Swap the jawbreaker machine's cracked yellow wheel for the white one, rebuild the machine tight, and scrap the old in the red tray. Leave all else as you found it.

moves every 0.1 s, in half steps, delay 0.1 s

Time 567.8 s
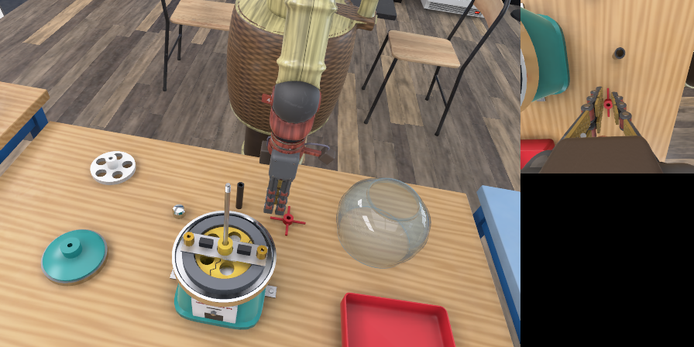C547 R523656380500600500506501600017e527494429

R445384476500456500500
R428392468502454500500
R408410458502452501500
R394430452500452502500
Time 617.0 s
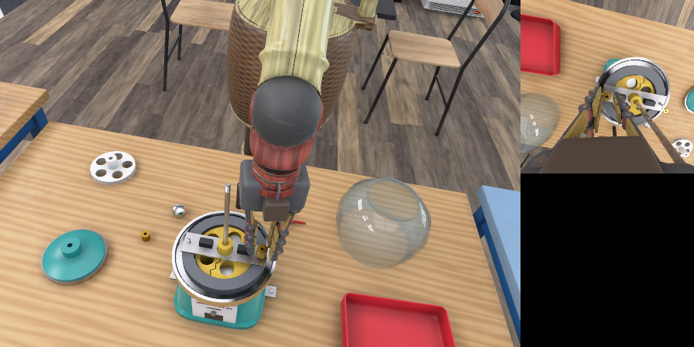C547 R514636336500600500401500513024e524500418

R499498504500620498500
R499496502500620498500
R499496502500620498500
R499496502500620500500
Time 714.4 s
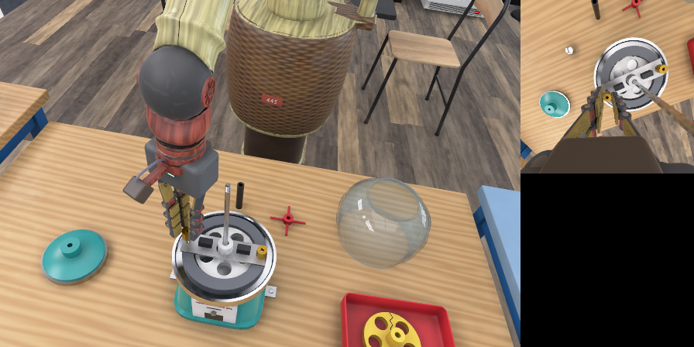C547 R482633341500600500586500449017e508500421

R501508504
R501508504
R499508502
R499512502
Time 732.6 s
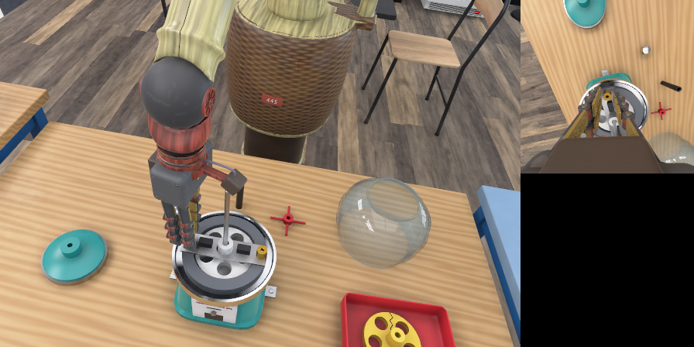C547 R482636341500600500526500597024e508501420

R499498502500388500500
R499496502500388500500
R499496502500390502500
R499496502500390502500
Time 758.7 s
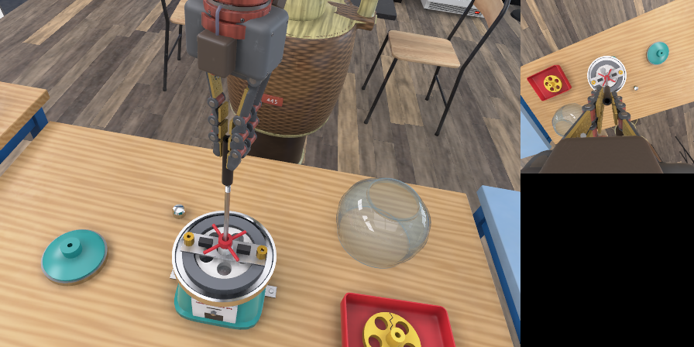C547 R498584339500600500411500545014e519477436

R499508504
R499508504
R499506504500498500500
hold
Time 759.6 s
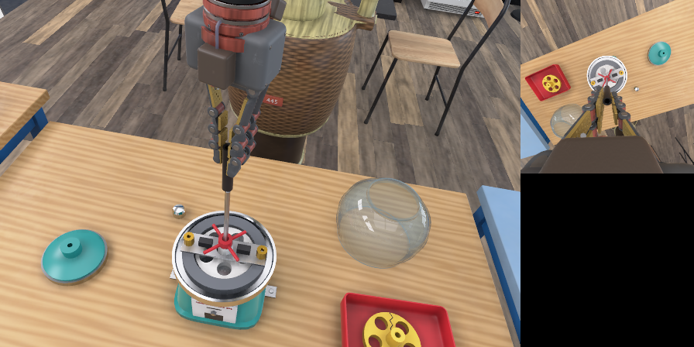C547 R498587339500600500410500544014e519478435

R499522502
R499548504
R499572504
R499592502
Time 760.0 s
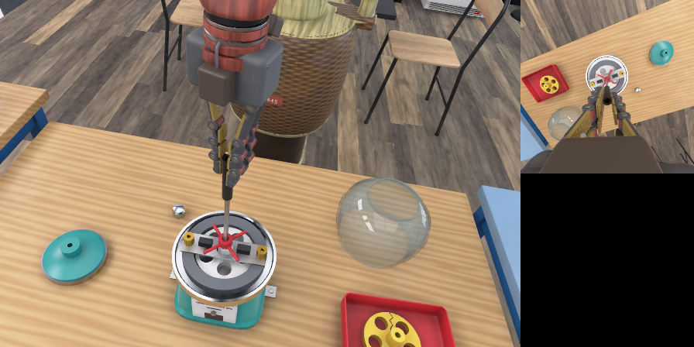C547 R499597339500600500410500544014e519481432

R497596503
R497582505
R497562505
R497540505
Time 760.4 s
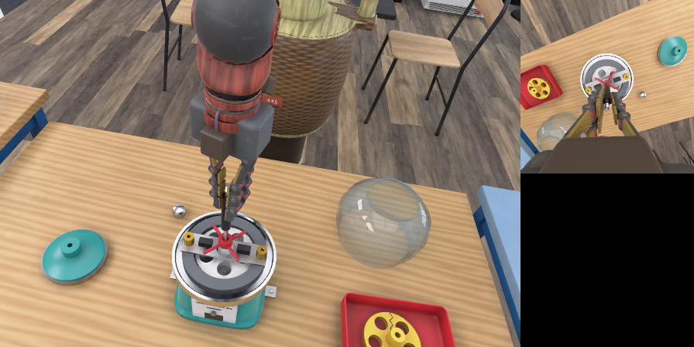C547 R499614339500600500410500544014e517489427

R497530505
R497520503
R497516503
R497508503
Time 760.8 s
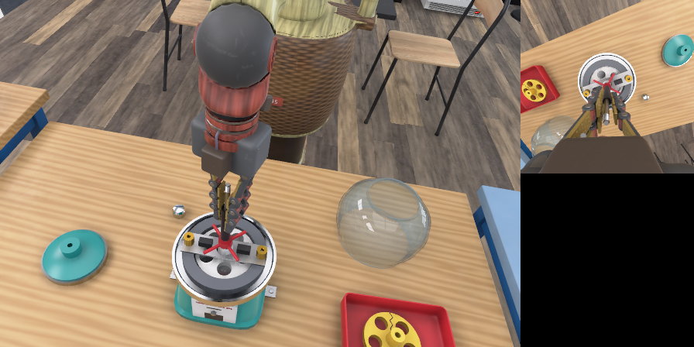C547 R499620339500600500410500544014e517491425

hold
hold
R499496502
hold
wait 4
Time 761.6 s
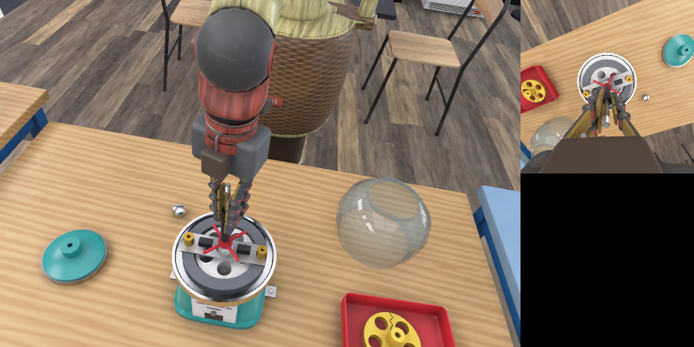C547 R499620339500600500410500544014e517491425

hold
hold
R499496502500500500522
hold
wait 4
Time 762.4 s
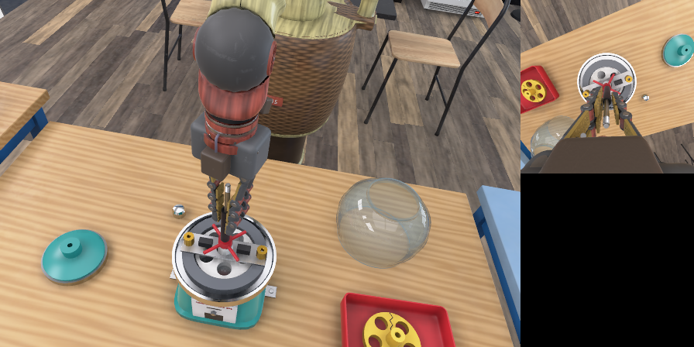C547 R498620339500600500410500544025e517491425

hold
hold
R499494504
R499486504
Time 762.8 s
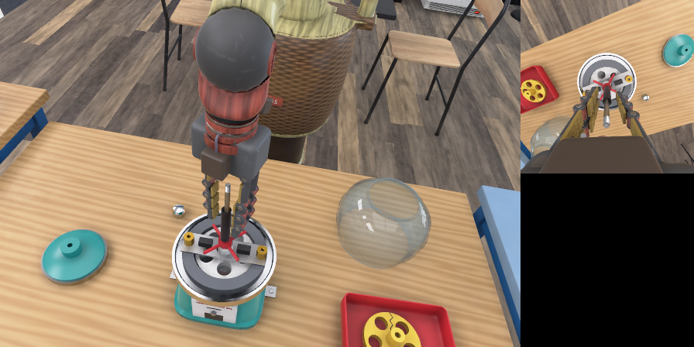C547 R499620339500600500410500544036e517491425

R497472505
R497442503
R499416502
R499392502
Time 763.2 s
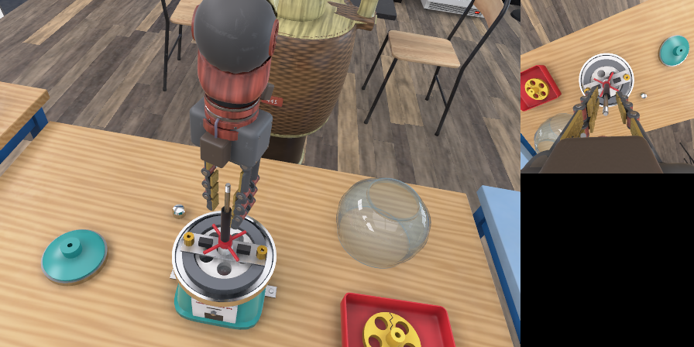C547 R498612339500600500410500544036e517489427

R501390506
R512406505
R528434514502498500540
R555464522502496500540
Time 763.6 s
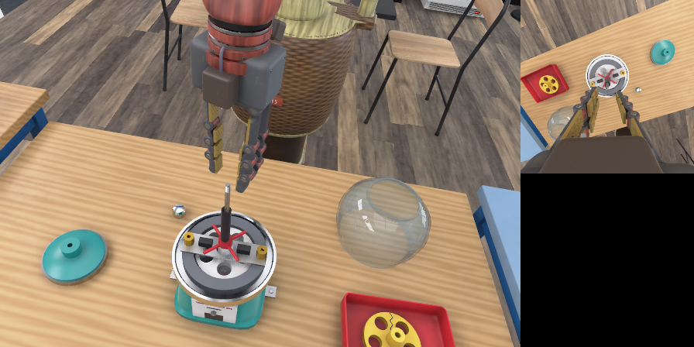C547 R501591340500600500410500544036e520478435

R580486532500494500540
R601510544500492500540
R610522548500490498540
R610542548500490498540
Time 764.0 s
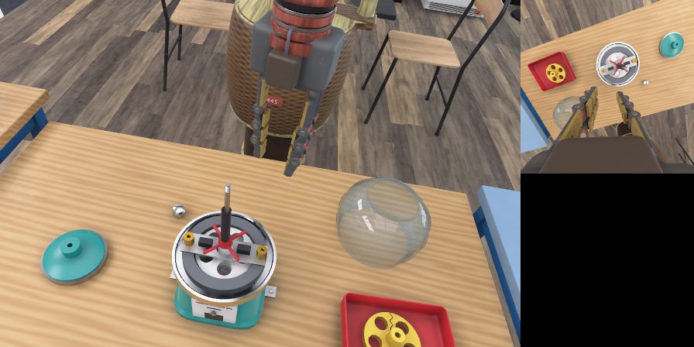C547 R518591347499600500408499539042e527474440

R605554543500490498540
R603564543501490498540
R603564543501490498540
R603562545500492498540
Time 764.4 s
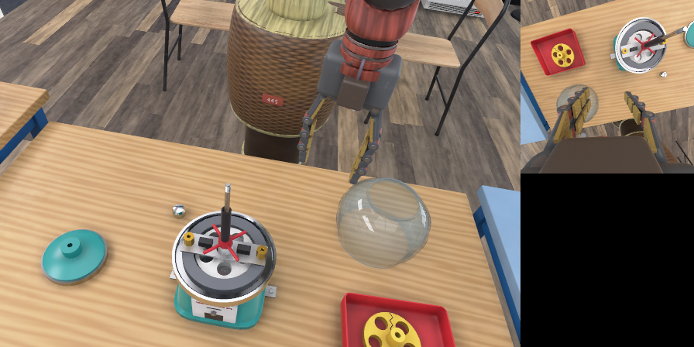C547 R543605357500600500405500532081e538474442

R603562545500490498540
R603560543500490498537
R603562543501490498500
R601560542500490498500
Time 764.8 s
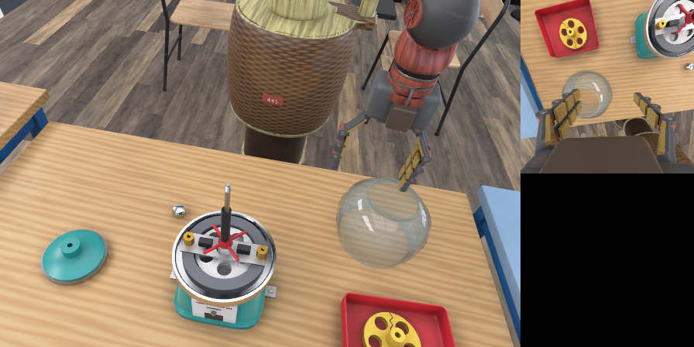C547 R565619366499600500403499525116e549478441

R594560541500492498500
R576558533500494498500
R551552525500496498500
R526542512
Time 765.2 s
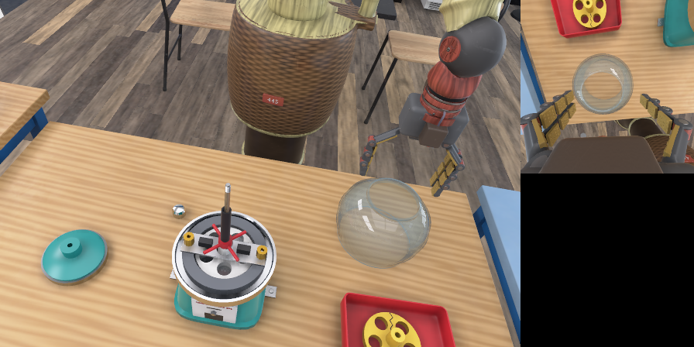C547 R582632373499600500402499520126e559484439

R507528504500498498500
R499512502
hold
hold
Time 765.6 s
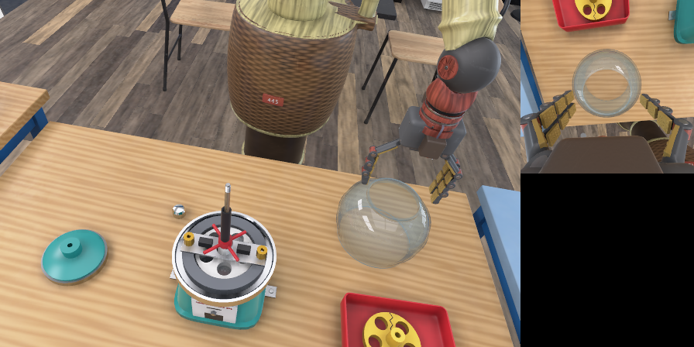C547 R583636373500600500402500519126e560486437

hold
hold
R500500500
R500510500
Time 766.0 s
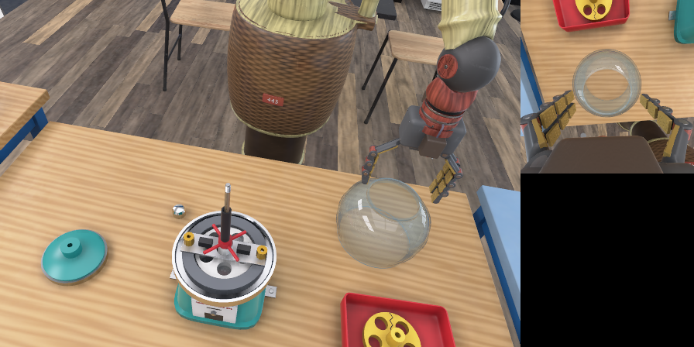C547 R583636373500600500402500519126e560486437

R498520500500500500478
R499526502
R499524502500500500474
R499514502
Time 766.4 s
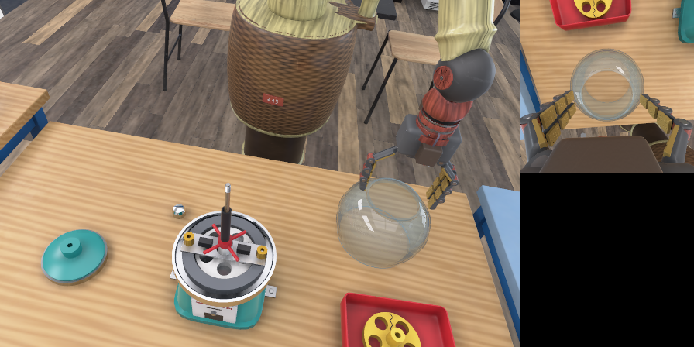C547 R583641373500600501402499519122e561490434

hold
hold
hold
hold
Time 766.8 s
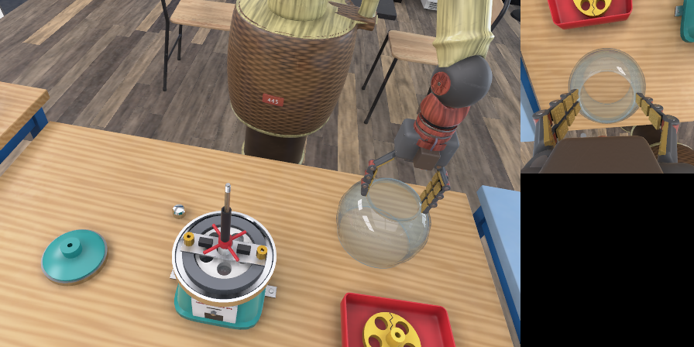C547 R583642373499600500402499519111e561490434

hold
hold
R499494502
R499486502
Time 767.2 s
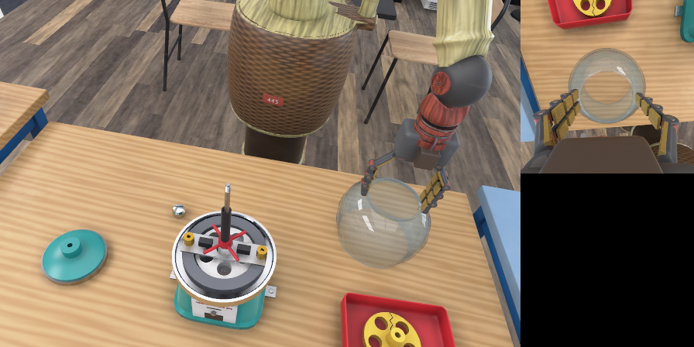C547 R583642373499600500402499519110e561490434

R499472502
R496446501
R491426498
R476406493
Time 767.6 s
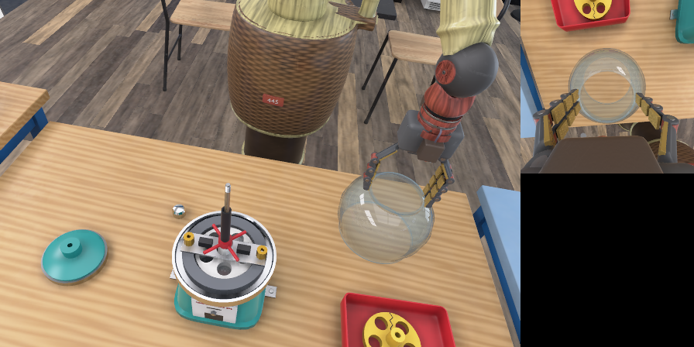C547 R582633373500600500402500519110e559485438

R459398485
R439396476
R423402471
R416402469
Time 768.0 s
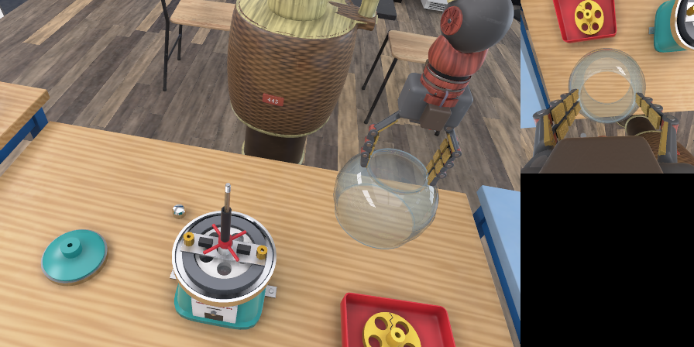C547 R571613368500600500402500519110e550475445

R414402469
R414402469
R414404469
R414402467
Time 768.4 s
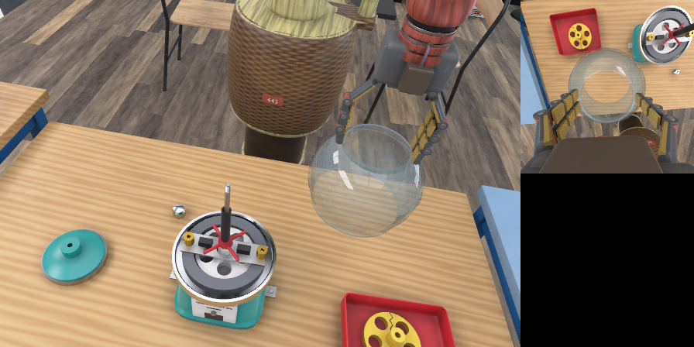C547 R553594361500600501402500519110e542469449

R414402467
R412402468
R412402468
R412404468
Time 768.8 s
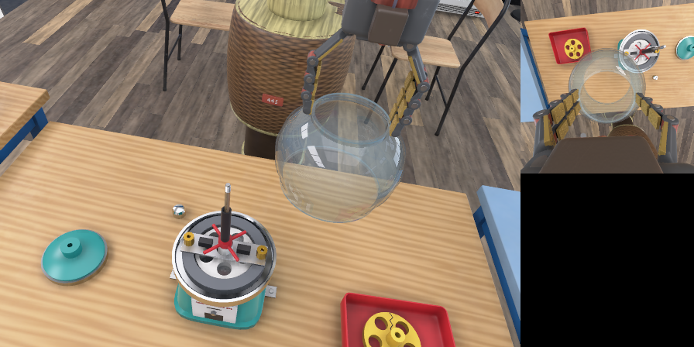C547 R536575354500600501402500519110e535466451

R410410466
R401426464
R394446460
R396472461
